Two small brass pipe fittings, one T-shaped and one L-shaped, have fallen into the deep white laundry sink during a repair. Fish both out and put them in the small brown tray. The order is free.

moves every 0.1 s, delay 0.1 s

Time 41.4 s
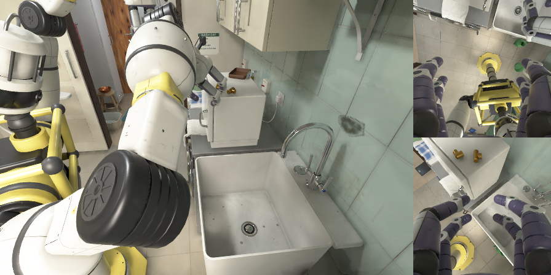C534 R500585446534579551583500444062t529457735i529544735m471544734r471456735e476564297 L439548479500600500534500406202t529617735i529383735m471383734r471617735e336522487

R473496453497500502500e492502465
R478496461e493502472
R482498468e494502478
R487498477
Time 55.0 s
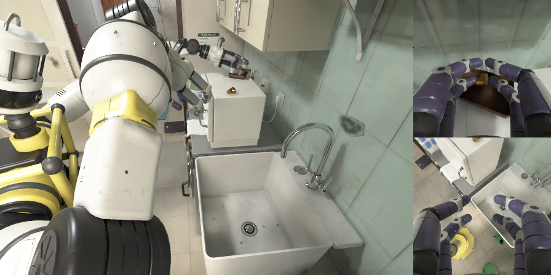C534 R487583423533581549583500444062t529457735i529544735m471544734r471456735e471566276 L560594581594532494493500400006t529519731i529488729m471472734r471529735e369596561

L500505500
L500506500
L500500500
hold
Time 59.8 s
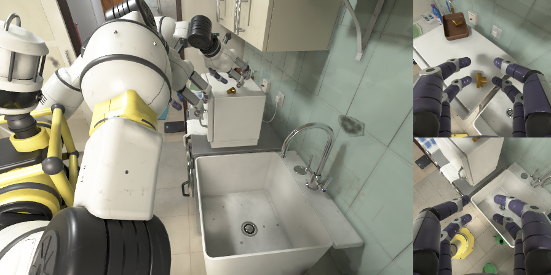C534 R487583423533581548583500444062t529457735i529544735m471544734r471456735e471566276 L536587506548568555575500434058t529542735i529458734m471458734r471541734e384556488

hold
hold
L503509505t500499500i500501500m500501500r500499500
L505517509500501500500t500495499i500507499m500507499r500494499
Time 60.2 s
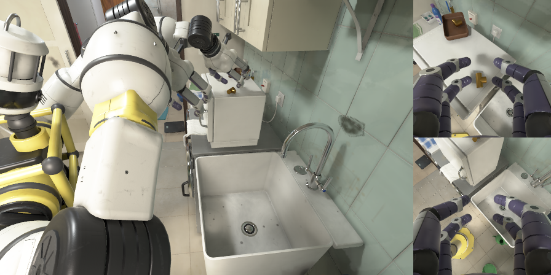C534 R487583423533581549583500444062t529457735i529544735m471544734r471456735e471566276 L536588506548568555575500434058t529542735i529458734m471458734r471541734e384556488

L505522509t500498500i500502500m500502500r500498500
L502519504t500494498i500508498m500508498r500492498
L499512499t500498500i500502500m500502500r500498500
L499507499t500501501i500499501m500499501r500501501
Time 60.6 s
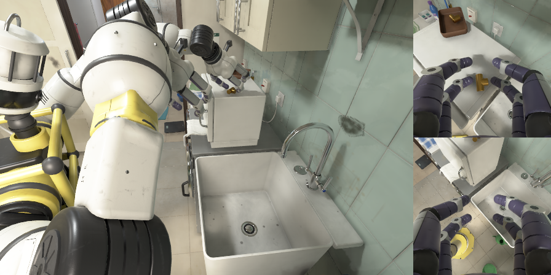C534 R487584423533581549583500444062t529457735i529544735m471544734r471456735e472566276 L538596509549568555575500434047t529537733i529464733m471463733r471536733e384557492

Lt500503501
L500502500
hold
hold
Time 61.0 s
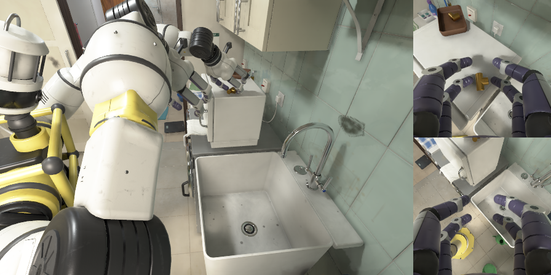C534 R487583423533581549583500444062t529457735i529544735m471544734r471456735e471566276 L538597509549568555575500433051t529539734i529462735m471462735r471538735e384557493

Lt500494500i500506500m500506500r500494500
Lt500489500i500512500m500512500r500488500
Lt500489500i500513500m500512500r500488500
L500501499t500488500i500513500m500513500r500488500
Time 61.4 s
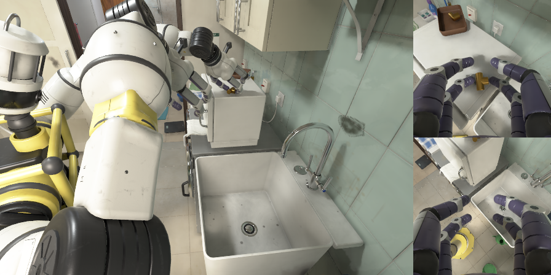C534 R487583423533581549583500444062t529457735i529544735m471544734r471456735e471566276 L538597509549568555575500433036t529531734i529469735m471468735r471531735e384557493

Lt500501500i500501499m500502499r500498499
Lt500500499i500502498m500507497r500494497
Lt500498498i500506496m500512495r500489495
L500501500t500491497i500513495m500518494r500483494
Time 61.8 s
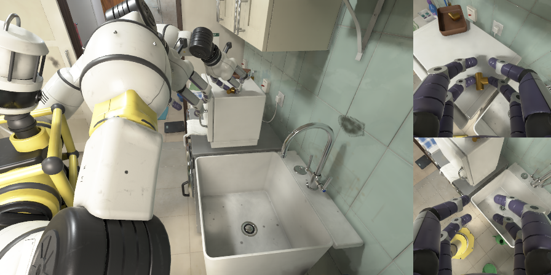C534 R487584423533581549583500444062t529457735i529544735m471544734r471456735e471566276 L537597508549568555575500433024t529526733i529477733m471470735r471529734e384557493

Lm500518494
Lt500496498
L500500500i500502499
L500498500
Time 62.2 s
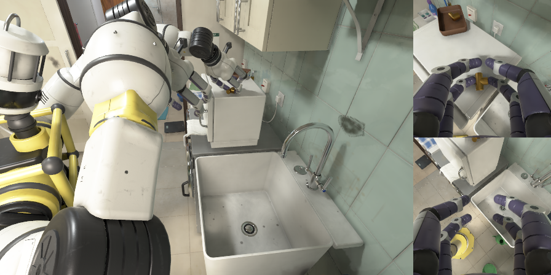C534 R487583423533581549583500444062t529457735i529544735m471544734r471456735e471566276 L537597508549568555575500433006t529519731i529487729m471470735r471528734e384557493

L500493501500501499500
L499488504501502498500
L500483513501504497500
L502480524502506496500
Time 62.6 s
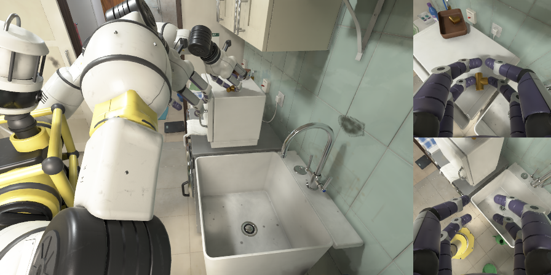C534 R487583423533581549583500444062t529457735i529544735m471544734r471456735e471566276 L537594509551567555573500432005t529519731i529488729m471470735r471528734e383556494

L505480540503507495500
L507483549504509493500
L508488555505510492500
L508492557505510491500
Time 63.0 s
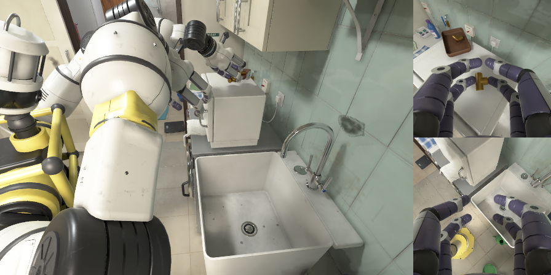C534 R487584423533581549583500444062t529457735i529544735m471544734r471456735e471566276 L540586525561560552566498425005t529519731i529488729m471470735r471528734e376553505

L508496558506510490500
L508498558506509490500e477509552
L508498556506509490500e480513550
L508498555506508491500e482514544
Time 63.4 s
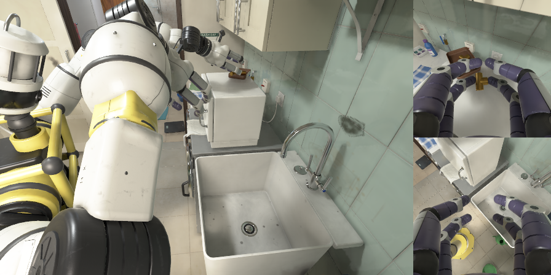C534 R487583423533581549583500444062t529457735i529544735m471544734r471456735e472566276 L545584549574547549556498417005t529519731i529488729m471470735r471528734e367554524

L507500547506507492500e485515538
L506502536506506493500e490520536
L506507523504504494500e494518526
L505510513503502496500
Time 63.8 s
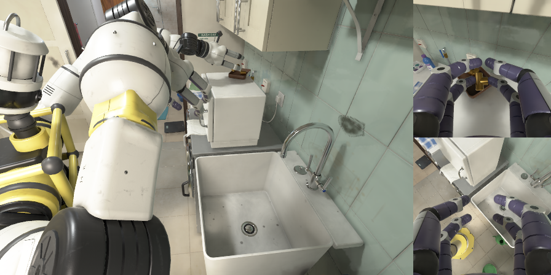C534 R486583423533581549583500444062t529457735i529544735m471544734r471456735e472566276 L548583566582536545548500412005t529519731i529488729m471470735r471528734e362561540

L503508504
hold
L500499500500500499500
hold
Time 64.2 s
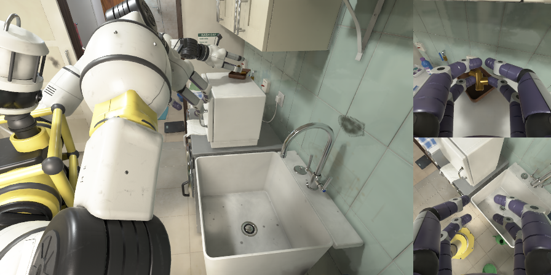C534 R487583423533581549583500444062t529457735i529544735m471544734r471456735e471566276 L549586568583533544547500412005t529519731i529488729m471470735r471528734e362564543

hold
L500500500
hold
hold
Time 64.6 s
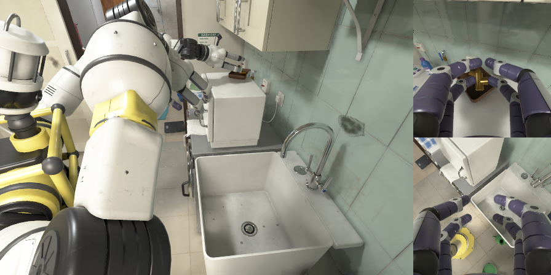C534 R487583423533581549583500444062t529457735i529544735m471544734r471456735e471566276 L549586568584532544547500412005t529519731i529488729m471470735r471528734e362564543

hold
hold
hold
hold
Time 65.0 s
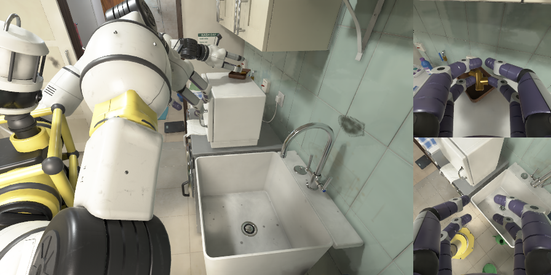C534 R487583423533581549583500444062t529457735i529544735m471544734r471456735e471566276 L549586568584532544547500412005t529519731i529488729m471470735r471528734e362564543

hold
hold
hold
hold
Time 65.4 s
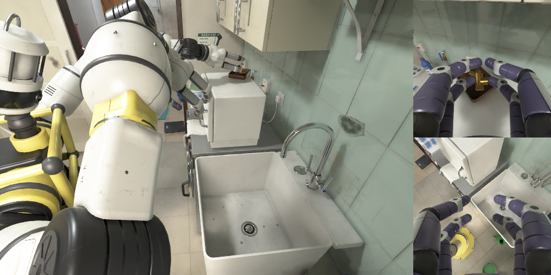C534 R487583423533581549583500444062t529457735i529544735m471544734r471456735e471566276 L549586568584532544547500412005t529519731i529488729m471470735r471528734e362564543

hold
hold
hold
hold
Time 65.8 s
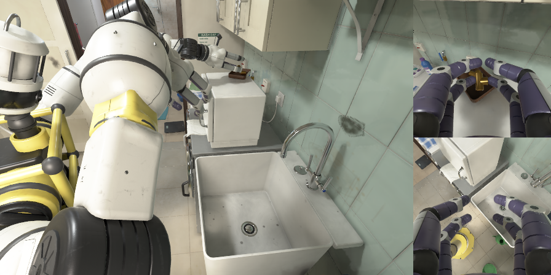C534 R487583423533581549583500444062t529457735i529544735m471544734r471456735e471566276 L549586568584532544547500412005t529519731i529488729m471470735r471528734e362564543

hold
hold
hold
hold
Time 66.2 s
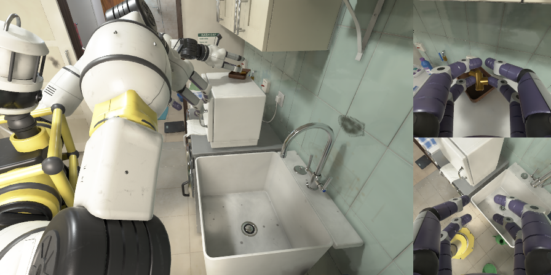C534 R487583423533581549583500444062t529457735i529544735m471544734r471456735e471566276 L549586568584532544547500412005t529519731i529488729m471470735r471528734e362564543

L500501501
L501503502
L502504503
L503505504
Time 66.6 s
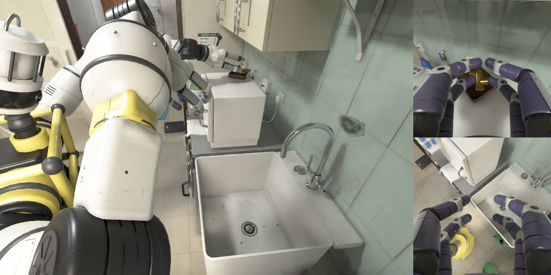C534 R487583423533581549583500444062t529457735i529544735m471544734r471456735e471566276 L550587568584532544547500412005t529519731i529488729m471470735r471528734e362564544

L503505503
L502505503
L502504503
L502504503
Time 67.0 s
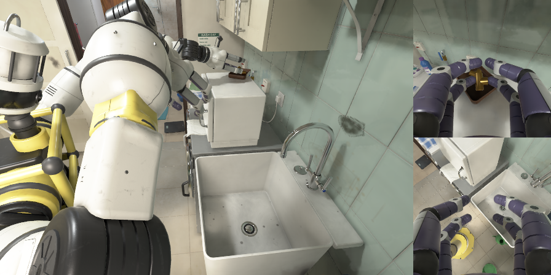C534 R487583423533581549583500444062t529457735i529544735m471544734r471456735e471566276 L551588570584532544547500412005t529519731i529488729m471470735r471528734e363565544

L502505501
L501506500
L500506500
L499506500
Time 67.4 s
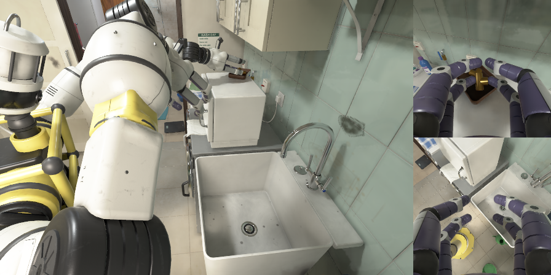C534 R487583423533581549583500444062t529457735i529544735m471544734r471456735e471566276 L551591570584532544547500412005t529519731i529488729m471470735r471528734e363566545

L499506500
L500506500
L500506500
L500500500
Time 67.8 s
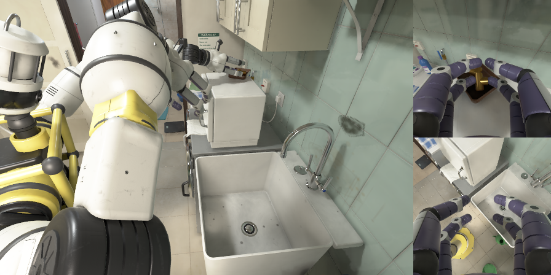C534 R487583423533581549583500444062t529457735i529544735m471544734r471456735e471566276 L551593570584532544547499412005t529519731i529488729m471470735r471528734e363567545

hold
hold
hold
hold
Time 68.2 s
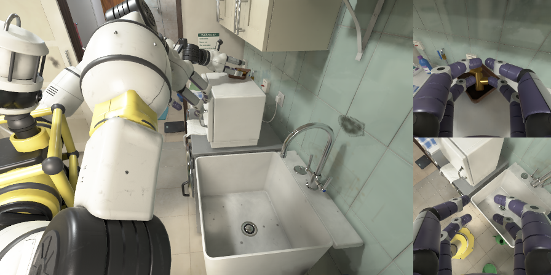C534 R487584423533581549583500444062t529457735i529544735m471544734r471456735e471566276 L551592570584532544547500412005t529519731i529488729m471470735r471528734e363567545

hold
hold
hold
hold
